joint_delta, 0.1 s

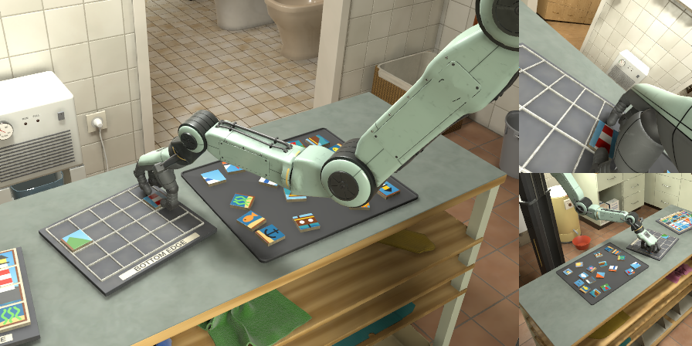R joints 1 24 67 -7 -54 17, 748 -8 19, 1 5 -100, 97 -24 0, 27, tips 22 24 129, 22 87 131, 8 54 76, -14 51 67. Torso joints 742. Base. Camera -22 860 891, 41 -71 -57, -85 -52 4

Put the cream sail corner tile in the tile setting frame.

R503496527502478496504t499497500i499504500m500498506r500499505 B500500500
